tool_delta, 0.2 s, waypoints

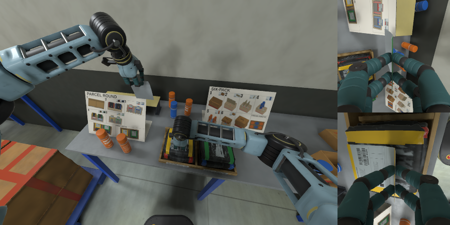R 59 537 323, 4 96 29, -14 29 -95, 0, tips 19 -3 130, 19 7 131, -19 7 131, -19 -4 129. L -136 246 455, 8 87 49, 14 -49 86, 0, tips 19 3 130, 19 -8 131, -19 -8 131, -19 3 130. Base. Head 0 44. Camera 1529, 0 70 72, 100 0 0

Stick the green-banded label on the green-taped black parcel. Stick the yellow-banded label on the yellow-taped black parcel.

R501491500495500500500t500499500i500499500m500499500r500499500 L500500500t500489494i500518490m500517491r500482489 B500500500
